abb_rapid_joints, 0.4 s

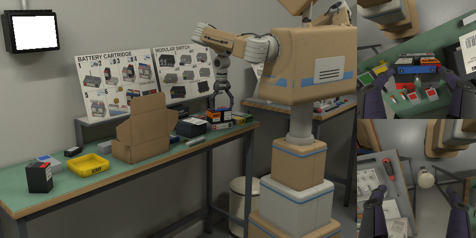R joints -44 136 27 117 -52 16 61, 341 -377 177, 0 0 -100, 0 100 0, 126, tips 0 -74 146, 0 74 147. L joints 103 16 -117 99 -65 9 72, 385 166 121, 0 0 -100, 16 99 0, 95, tips 0 56 146, 0 -56 147. Torso joints 620. Base. Camera -1066 1302 602, 82 -49 -28, -52 -85 -2
T_ROB_R: MoveAbsJ [-44.0,135.9,26.6,117.5,-51.9,15.7,60.9], vmax, fine, tool0;
T_ROB_R: g_MoveTo 126.1;
T_ROB_R: Set_thumb [0.0,-74.4,146.1];
T_ROB_R: Set_index [0.0,73.6,146.7];
T_ROB_L: MoveAbsJ [103.1,16.3,-116.7,98.8,-65.4,8.8,72.3], vmax, fine, tool0;
T_ROB_L: g_MoveTo 94.9;
T_ROB_L: Set_thumb [0.0,55.6,145.8];
T_ROB_L: Set_index [0.0,-55.9,146.7];
Set_torso [619.6];
Set_base [0.0,0.0,0.0];

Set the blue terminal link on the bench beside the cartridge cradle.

T_ROB_L: MoveAbsJ [102.9,16.3,-116.8,98.8,-65.2,8.4,72.3], vmax, fine, tool0;
T_ROB_L: g_MoveTo 74.9;
T_ROB_L: Set_thumb [0.0,51.1,145.8];
T_ROB_L: Set_index [0.0,-50.8,146.7];
Set_base [0.0,-0.1,0.0];
